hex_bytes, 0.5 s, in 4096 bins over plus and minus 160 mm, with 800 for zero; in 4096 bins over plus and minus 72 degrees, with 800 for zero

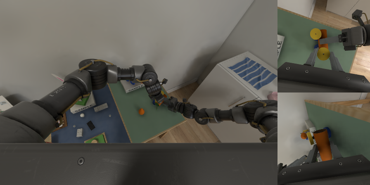R 172 728 379, -69 43 58, 34 90 -27, 40. L 133 659 356, 29 94 17, 50 0 -86, 41. Base. Head 0 58. Camera 769, 0 85 52, 100 0 0

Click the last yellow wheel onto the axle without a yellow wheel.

800800800800800800A607DE76E8E2802802810B4E800800800800800
